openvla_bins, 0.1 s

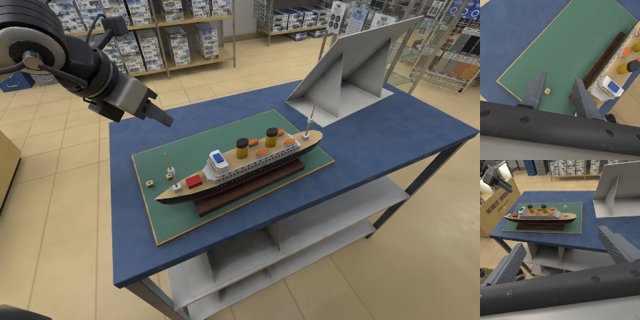R 382 -20 179, -59 -23 77, 74 -54 41, 110. L -163 -87 424, 31 22 92, 84 39 -38, 41. Base. Head 13 46. Camera 446, 0 -69 -72

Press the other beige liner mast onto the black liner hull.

done
